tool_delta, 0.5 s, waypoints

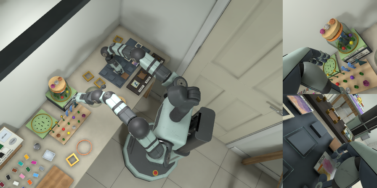R 33 1514 822, 0 100 0, 83 0 -56, 26, tips 13 13 91, 13 66 91, 5 37 56, -8 34 51. L -156 1259 475, 0 100 0, 96 0 -28, 81, tips 13 10 103, 18 -89 104, 3 -89 105, -11 -90 102. Base. Camera 1526, 13 91 39, 99 -14 0

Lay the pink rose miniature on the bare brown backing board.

R507516471500500517485t499504499i500496499m500501499r500501498 L500500500
